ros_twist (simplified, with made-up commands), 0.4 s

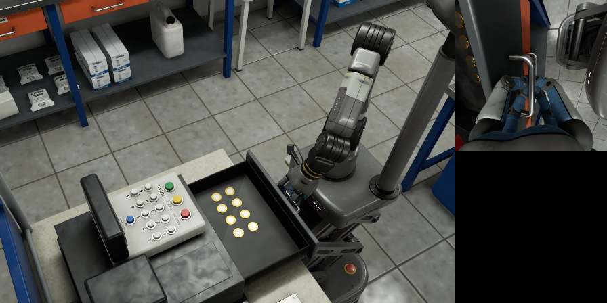R 249 73 30, 31 -17 -94, -63 70 -33, 1, tips 0 -8 122, 5 0 123, 0 6 123, -4 0 122. Camera 776 613 1091, -33 -55 -77, -87 48 3

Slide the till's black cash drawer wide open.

twist: {linear: {x: -0.001, y: 0.001, z: -0.002}, angular: {x: 0.00, y: 0.00, z: 0.00}}
gripper: {position: 0.025}
thumb: {thumb_x: 0.000, thumb_y: -0.055, thumb_z: 0.008}
index: {index_x: 0.069, index_y: 0.000, index_z: 0.015}
middle: {middle_x: 0.000, middle_y: 0.063, middle_z: 0.015}
ring: {ring_x: -0.067, ring_y: 0.000, ring_z: 0.013}
